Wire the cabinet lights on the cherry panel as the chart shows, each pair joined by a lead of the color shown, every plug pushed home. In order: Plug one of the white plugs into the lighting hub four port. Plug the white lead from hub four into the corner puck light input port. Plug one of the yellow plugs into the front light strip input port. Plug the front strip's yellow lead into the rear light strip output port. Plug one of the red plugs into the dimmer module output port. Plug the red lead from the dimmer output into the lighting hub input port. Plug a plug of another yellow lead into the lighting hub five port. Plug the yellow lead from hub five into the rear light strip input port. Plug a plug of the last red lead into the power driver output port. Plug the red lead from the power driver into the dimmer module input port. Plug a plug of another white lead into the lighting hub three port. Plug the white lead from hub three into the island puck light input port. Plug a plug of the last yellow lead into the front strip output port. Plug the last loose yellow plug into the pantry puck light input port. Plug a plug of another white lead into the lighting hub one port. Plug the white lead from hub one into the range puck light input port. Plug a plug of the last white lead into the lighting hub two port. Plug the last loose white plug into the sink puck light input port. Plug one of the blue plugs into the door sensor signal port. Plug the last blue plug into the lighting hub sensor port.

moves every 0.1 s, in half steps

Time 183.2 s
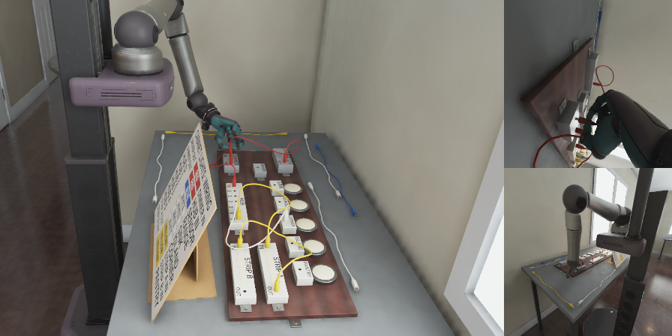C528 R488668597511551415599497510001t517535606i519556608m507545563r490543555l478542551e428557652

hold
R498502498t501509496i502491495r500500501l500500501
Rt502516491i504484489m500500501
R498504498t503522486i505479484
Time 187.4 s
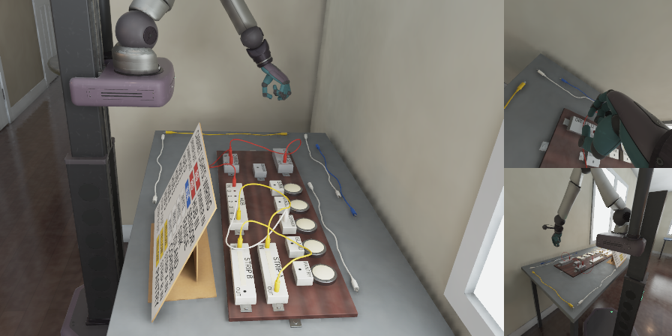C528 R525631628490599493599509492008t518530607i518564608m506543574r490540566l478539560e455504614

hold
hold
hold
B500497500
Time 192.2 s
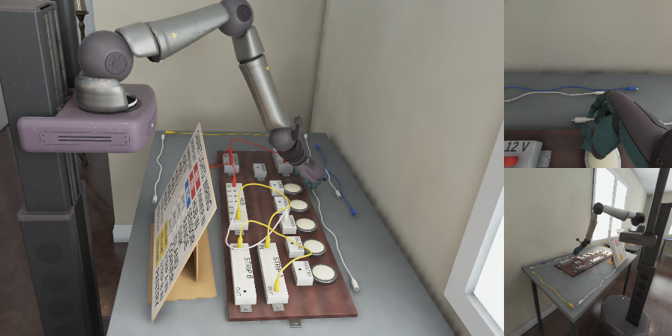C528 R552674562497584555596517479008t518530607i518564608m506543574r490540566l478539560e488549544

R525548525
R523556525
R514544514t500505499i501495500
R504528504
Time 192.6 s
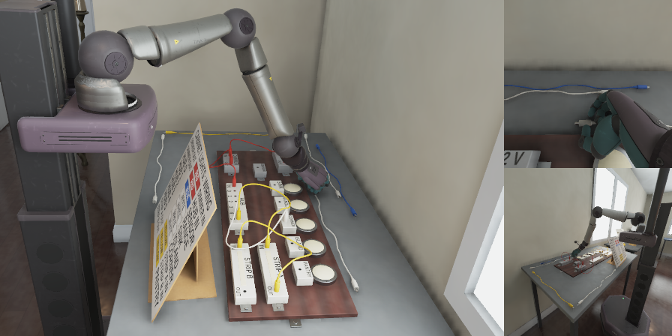C528 R556681566496584555596518480007t518531607i518563608m506543574r490540566l478539560e490557543

R500518500t500505500i501495500
Rt500502500i500495500
Rt500498500i500497500
Rt499499499i500497498m500500499r500500499l500500499
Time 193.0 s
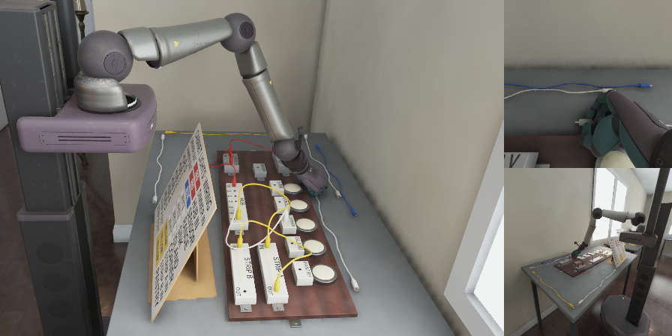C528 R556683566497584555596517479001t518534606i518558609m506543574r490540566l478539560e490559543

Rt499503499i501495497m500500497r500500497l501500498
Rt499506498i501493496l501500497
Rt500506498m500500497r500500497
Rm500500497r500500497l501500497
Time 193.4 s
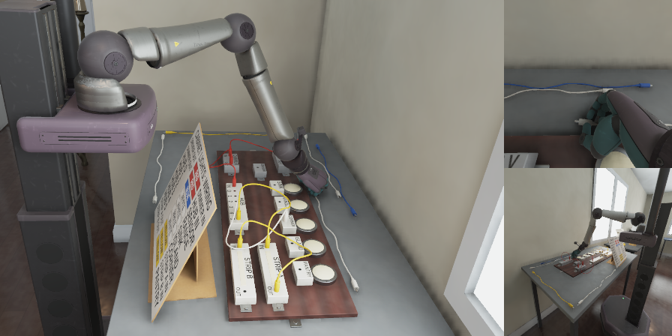C528 R556683566497584555596517479001t519534606i518557608m506543571r490540563l479539557e490559543

Rm500500497
R500488502500498496500t499507497m500500497r500500497l501501498e492500512
R504468508500494492500t499507497i501493496m500500497r500500497l500500498e486488518
R519452526500490484500t499506497i501493497m500500497l500500498
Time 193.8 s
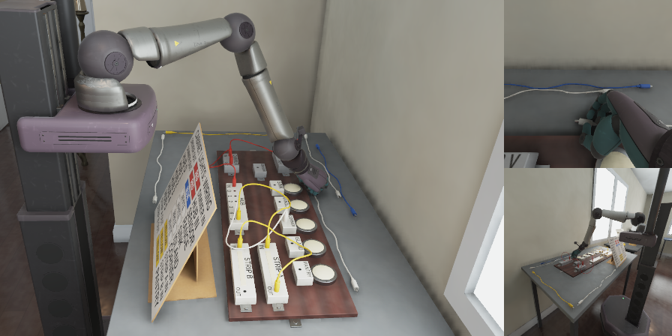C528 R557682567497584555597516480001t518534606i518557608m506543567r491540560l480539554e489558545

R535448545499488480500t500504498i501495498m500500497r499501497l500500498
R543474551499488480500t500503499i501496499m500501498r499501499l500501499
R539506549496490482500r499502499
R527528535496494484500m500501500l500501500
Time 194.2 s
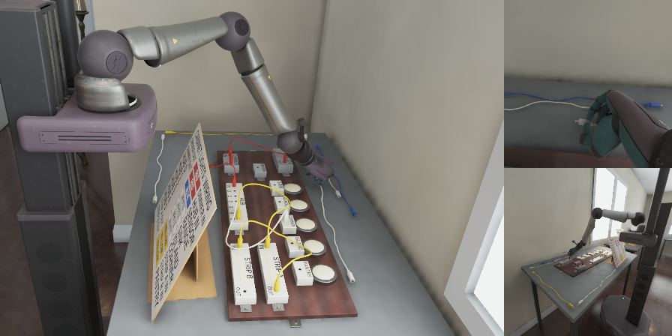C528 R563677574502584554599506487002t518534607i519556608m506544564r490541558l479540553e486560548

R515536522498496488500i500497498m500500501r500501500
R508526512498498492500t500501499i500499499
Rt500499500i500501500m500499500r500499500l500499500
Rt500497500i500503500m500500499
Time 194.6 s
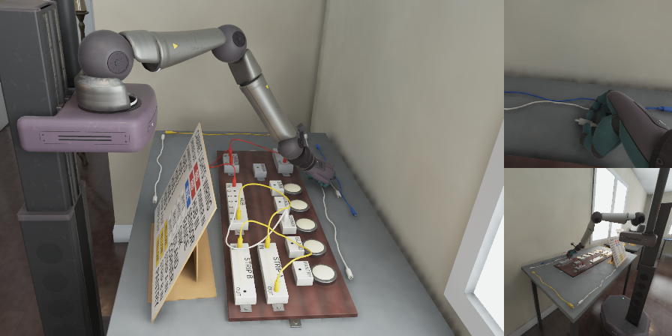C528 R565682577506585553599501488002t518534606i519557608m506544565r490542558l478540553e484568551

Rt500495501i500505500
R498500498t500497500i499507500m500500503r500500502l501500502
Rm500500506r500500504l501500504
Rm500500506l500500503
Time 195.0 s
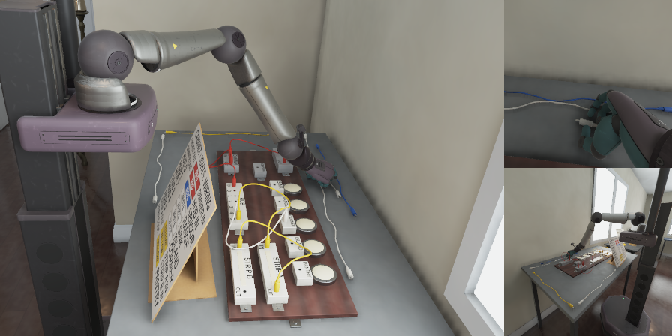C528 R565683577506585552599500488009t518530607i518563608m506544568r490541560l479540554e484568551

Rm500500506
Rr500500502l500500502
R498496498m500500503r500500502
Rr500500502
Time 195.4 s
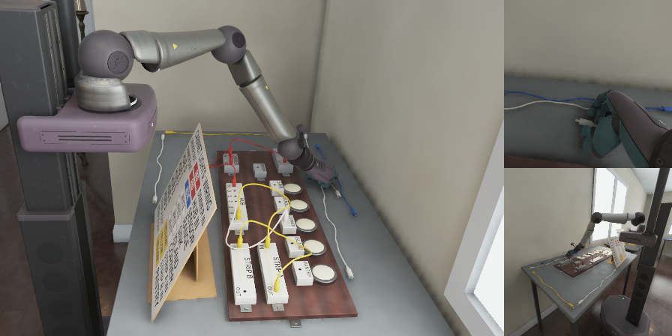C528 R565682577506585552599500488009t518530607i518564608m506544574r490541563l478540558e484568551

Rr500500502l500500502
Rr500500502
hold
Rr500500501l501500501
hold
R498500498500496500500
R498504496502488500500
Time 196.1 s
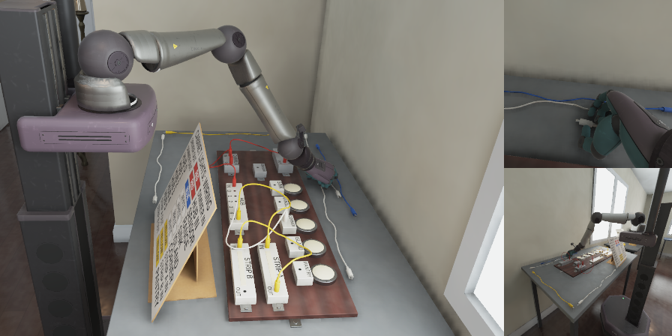C528 R565682577505585553599500489009t518530607i518564608m506544574r490541566l479539560e484568551

R496508494502484498500t500505500i501495500e516514482
R498510494e512516486
R496508498500492500500i501495500e504516496
R498504498i500495500e502506496
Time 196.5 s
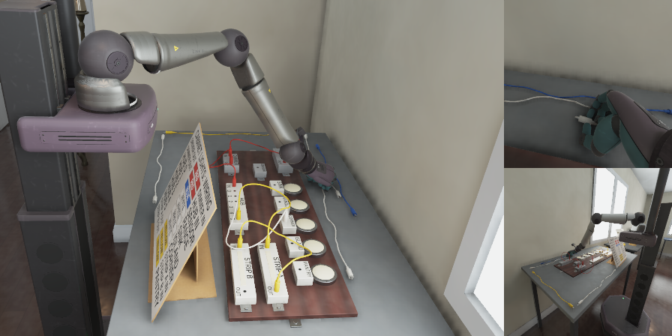C528 R565684577502585553600500496002t518534607i519559608m506544574r490541566l479539560e486570549

Rt500501500i500495500e500502498
Rt500497499i500499499
Rt500500498i500498498m500500499r500500499l500500499
Rt501504497i501496497m500500497r500500497l500500497
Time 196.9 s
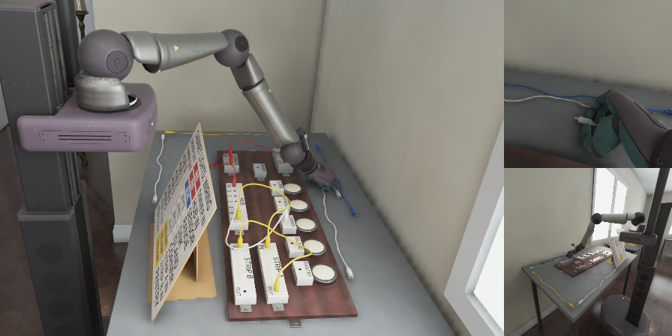C528 R565684577502585553600500497003t518533606i519557607m507544574r490541565l479539559e486570549

Rt500506498i501494497
R496488500496502502500t500506498m500500497r500500497l501500497
R492468500488504508500t500506498i501494497m500500497r500500497l501501498
R480440498478508513500i501494497m500500497l501501498
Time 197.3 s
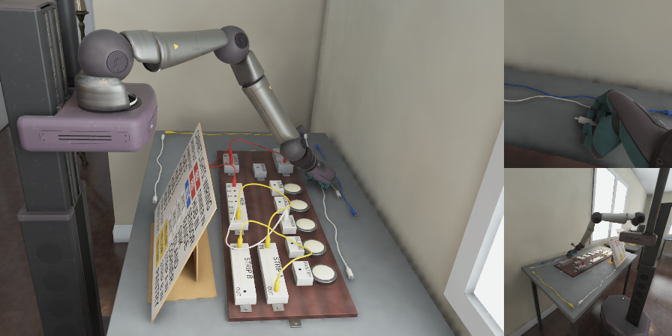C528 R564682577501587550600502495000t518535606i519556607m507544569r490541561l479540556e486568549

R464414493466512519500i501493497m500500497r500500497l500500498
R440404485457514521500t501506497m500500497l500500498
R419402476450514519500
R401414462443510521500m500500497r500501497l500501498
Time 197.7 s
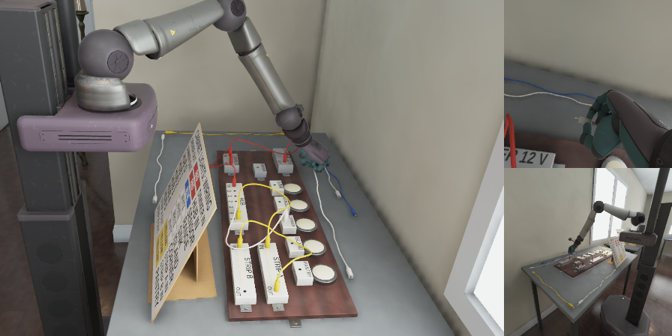C528 R555668573494596529598510486000t518535606i519556608m507544566r490541559l479540553e483546549

R389428449439506522500
R388442435437500522500e471408479
R388454425435494522500m500501498r499501499l500501499e470430487
R390464417435490520500
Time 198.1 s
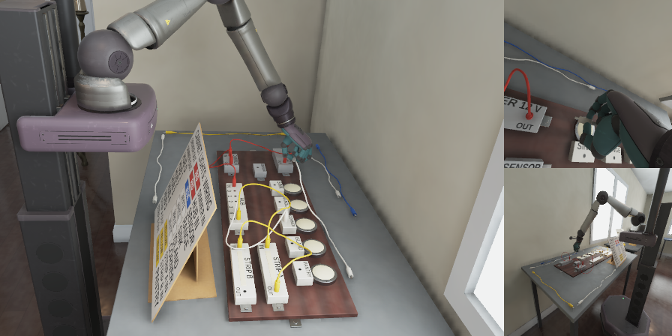C528 R537659562483598495597516481001t518535606i519556608m507544563r490542557l478542552e476530548

R392472411434484516500
R396480405436482510500
R398484401436478506500
R401490397436478498500
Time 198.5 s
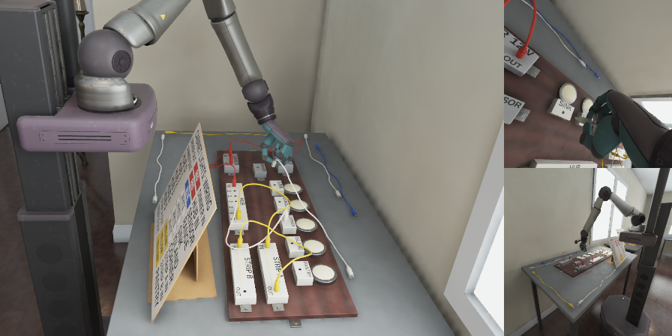C528 R521656546480589460598515485001t518535606i519556608m507545563r490542556l478542551e467525552

R403496394438476492500
R405506392438476488500e400552582
R407514392438476484500e398578583
R415524396442478481500
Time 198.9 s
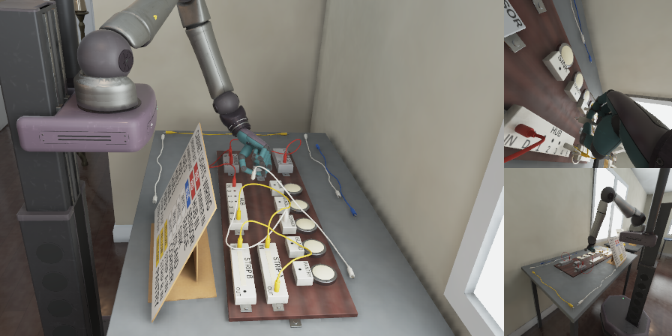C528 R506657528492571430600505495001t518535606i519556608m507545563r490542556l478542551e452532565

R426534406449476479500
R444542425461476479500t500505498i501494497r500501499l500500499
R461546447470478483500t500503499i501496498
R477540465480484488500i501496499m500500501r500500501l501499501
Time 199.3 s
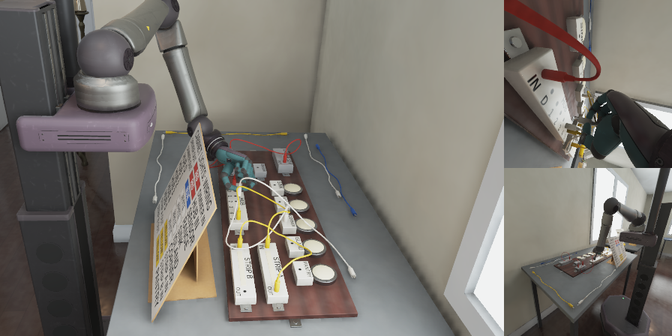C528 R497663516509554416600495507001t518534606i519556608m507545563r490543556l478542551e436552576

Rm500500502
Rr500500502
Rm500500502r500500501l500500501
Rt500504498
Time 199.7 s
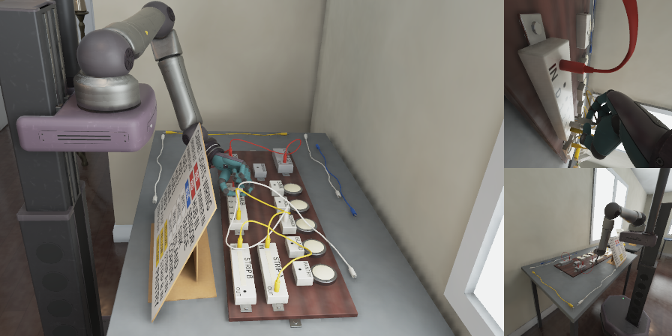C528 R497665514512551415599493510001t518534606i519556608m507545565r490542558l478541553e432559577

R498500498i500495497
hold
Rt501505498m500500499
Rl501500499
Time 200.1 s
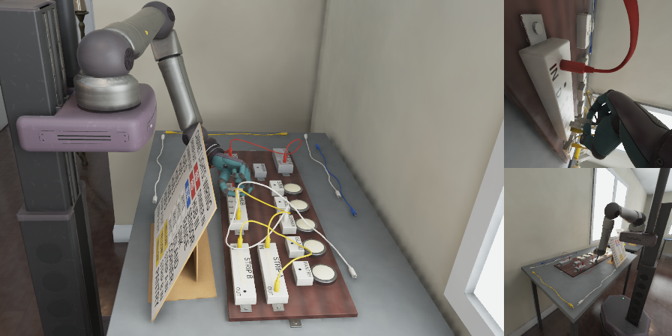C528 R497665514512551415599493510001t517534606i519556608m507545565r490542558l478541553e432559577

R498506498r500500499
R498514500502500498500m500500499
R498518500r500501499
R500518500i501494497m500500499r500501499l500501499
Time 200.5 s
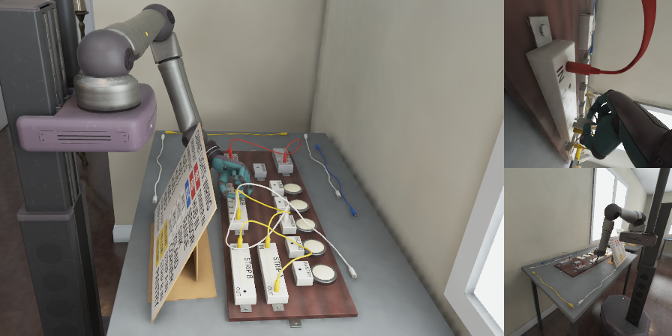C528 R497667515513552415599492510001t517534606i519556608m507545564r490543557l479541552e432561577

R500512498m500500499
Rt500506497
hold
Rt501507497r500500499
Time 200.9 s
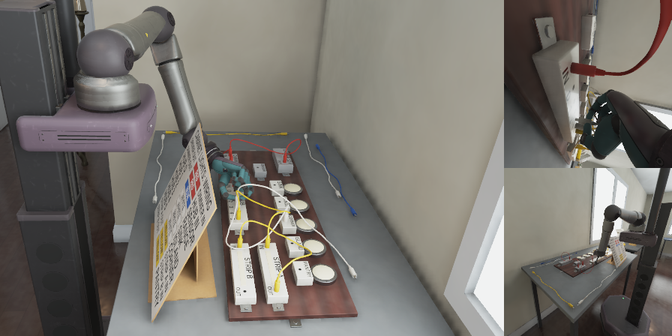C528 R497668515513552415599492510001t517534606i519556608m507545563r490543556l478542551e432562578

Ri501493496
Rt501508497
R498500498
Rt502514493i503487492m500500501r500500501l500499501
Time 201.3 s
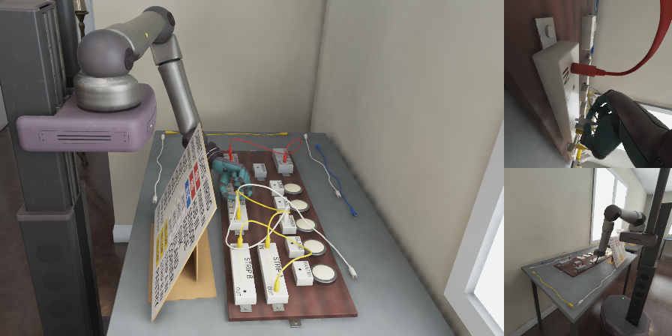C528 R497668515513552415599492510001t517535606i519556608m507545563r490543556l478542551e432562578

R498502498t503521487i504481486
R498504498t504523485i505478484
Rm500500499l500501500
R498506498t504523484i505478483r500500499
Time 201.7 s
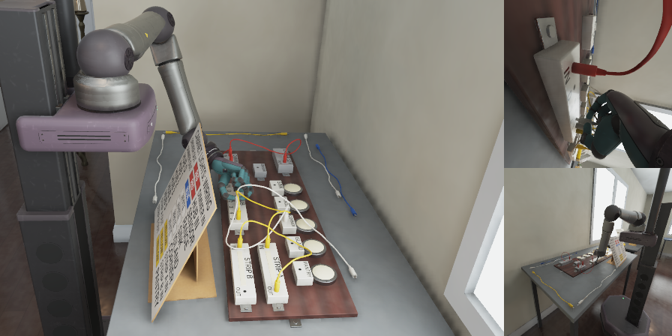C528 R497669515513552415599492510000t517535606i519556609m507545563r490543557l478542552e432562578

R498506498t504524484
R498508498l501500499
hold
hold
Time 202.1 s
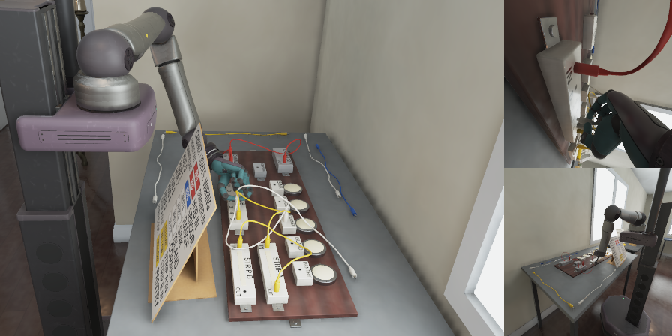C528 R496669515513552415599492510000t517535606i518556609m507545563r490543556l478542551e432563578

hold
R498508500
R498514500
R498516500
R498518500
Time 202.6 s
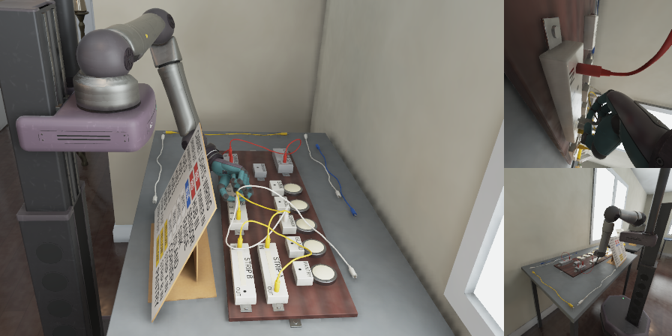C528 R496670515513552415599492510000t516536606i518556609m507545563r490543556l478542551e432564578

R498518502
hold
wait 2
R498506500t505521486i505479484m500500501r500500501l500500501
R498500498t503510494i502491492m500499505r500500503l500500503
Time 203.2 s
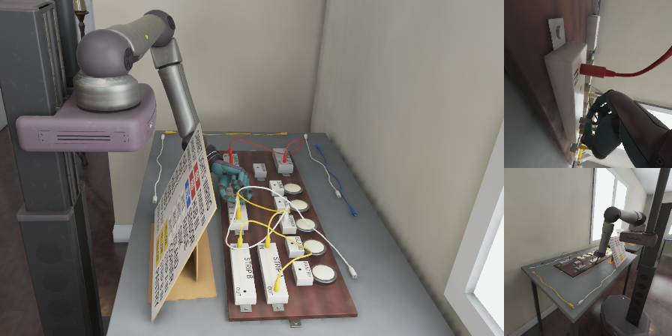C528 R496671515513552415599491510000t516536606i518556609m507545563r490543556l478542551e432565578

Rt502498500i500505498m499501507r500498508l501498506
R498498500t502492502i499510499m499499509r500499506l501498507
R498488514t502490503i499511500
R495474528t500492502m500499504r500500502l500499503
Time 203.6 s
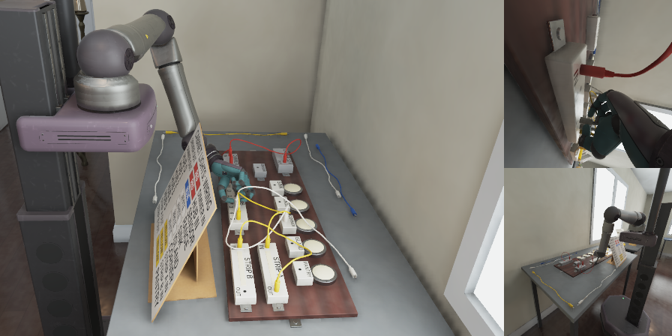C528 R496671515513552415599492510010t518529608i518565608m506544572r490541563l479540558e432564578

R493458548t500497499i500502500m500500502r500500502
R494446562t500500498
R512438566506504510500i500499500r500499502e539402479
R537432559511510522500e575378462
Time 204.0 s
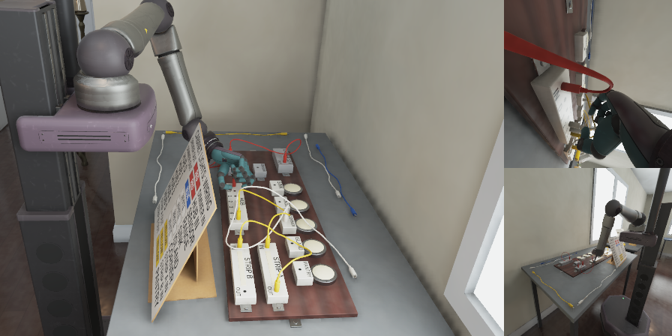C528 R496663524512553416599493510014t518527606i518567608m506543574r490541565l479539559e432553577

R571422540517518534500t499501500
R602414521521524541500
R626414493525526543500
R641422470527526541500t500502500i500499500
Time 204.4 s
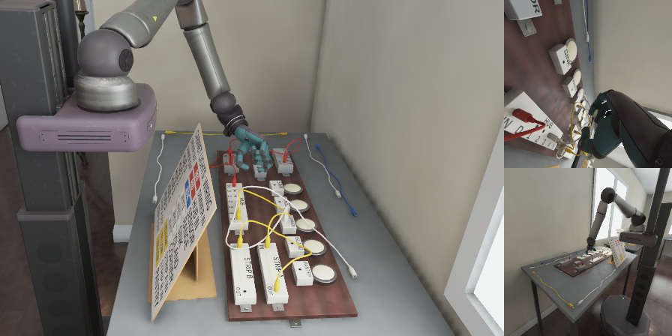C528 R509651530490561422599513498013t517527606i518567608m506543574r490540566l479539559e454531564

R645434450531520541500t500504499i500496499m500500499r500500499
R648446436535514539500t500502500i500497500m501500500r499500500
R644460422541508535500t501505498i501495498m500500499r500500499l500500499
R642476408547504531500t500499500i500500501m500500501r500500501l500500501
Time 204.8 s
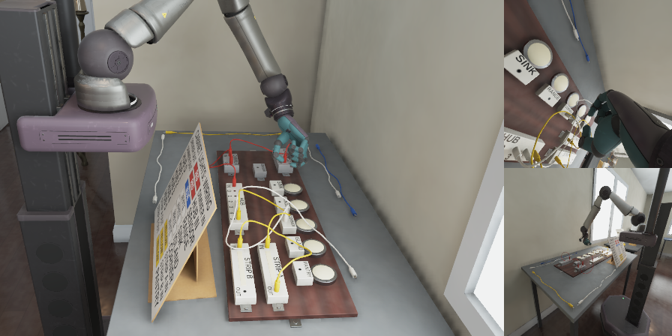C528 R531642522468570436593536493008t517531606i518564607m507543574r490540566l479539559e477520539

R633494393553500527500t501503499i501496499m500500499r500500499l500500499
R623510383559498521500t500498501i500501501m500500501r500500501l500500501
R607528373562498514500
R591542366564496508500i499502501
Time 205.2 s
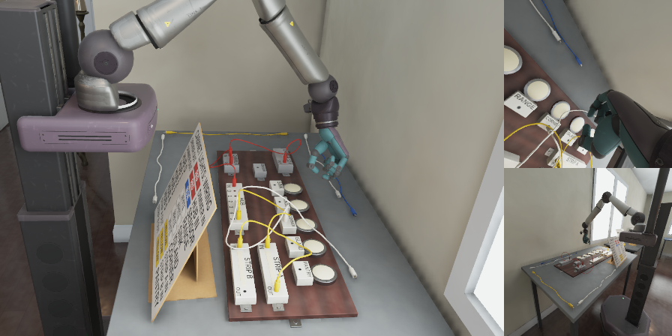C528 R552644506457580459587550506007t518531606i518563607m506543574r490540566l478539560e494521507

R575558362562494500500e542574263
R562568359558492491500e520592264
R549578361552488481500
R537582365545486473500
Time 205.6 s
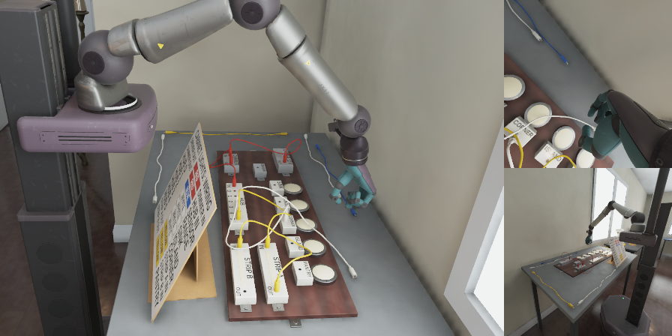C528 R564654485460590484587543526008t518530606i518564608m506543574r490540566l478539560e499534470

R523588373535484465500
R509588384525484461500
R492586402517486462500
R482578422511490470500
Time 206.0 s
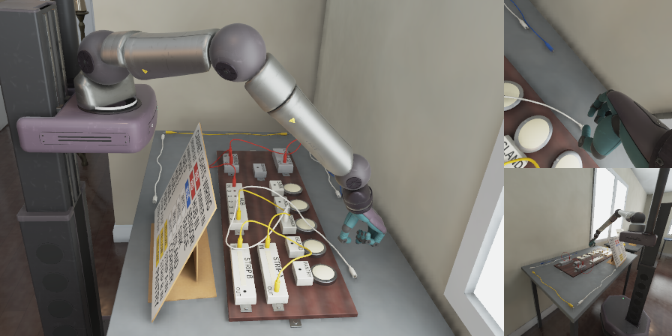C528 R567668465479598497590521539008t518530606i518564608m506543574r490540566l478539560e491551442

R481554452506494480500
R489530476
hold
R496504500
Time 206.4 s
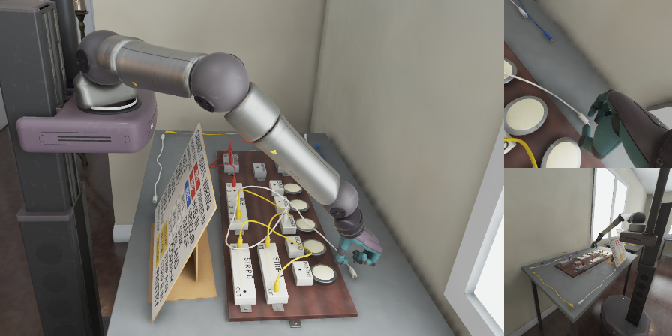C528 R566675459487599500590512542008t518530606i518564608m506543574r490540566l478539560e486560433

hold
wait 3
R496498504
hold
hold
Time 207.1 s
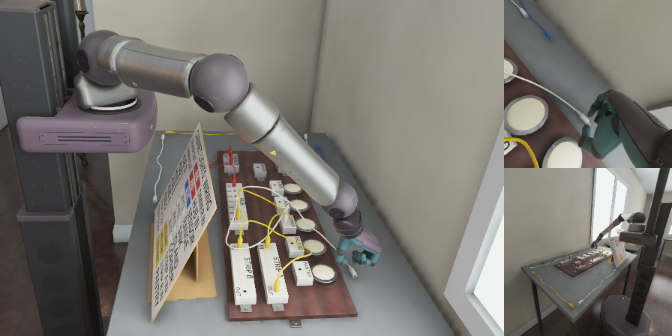C528 R566675459487599500590512542008t518530606i518564608m506543574r490540566l478539560e486560433

hold
R498500502
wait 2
R512520506500500502500
R522538511
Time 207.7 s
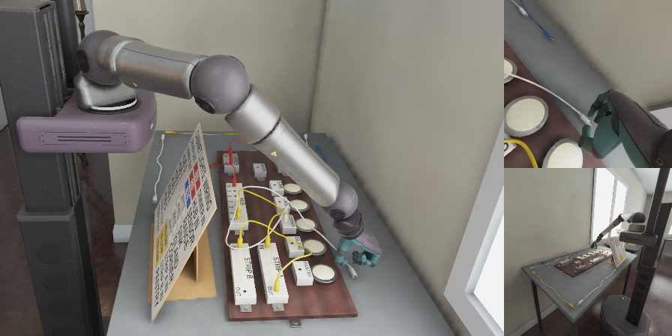C528 R566677460487599500590512542008t518530606i518564608m506543574r490540566l478539560e486561434

R522546513
R512540508t500505500i501495500
R504528504
R500518500i501495500
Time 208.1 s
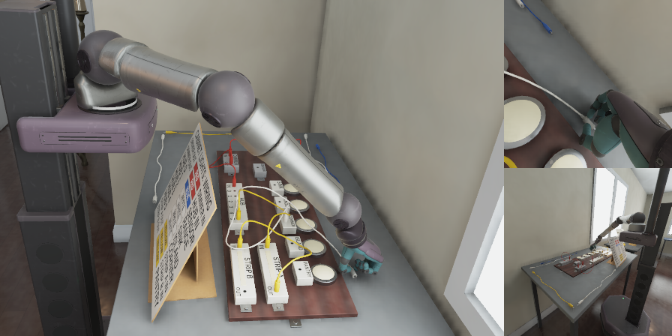C528 R569683461486599500590513542002t518534606i519559608m506543574r490540566l478539560e489568436

Ri500495500
R498504500t500501500i500499500
Rt500499499i500499499r500500499l501500499
Rt500502498i500497498m500500497r500500497l501500498
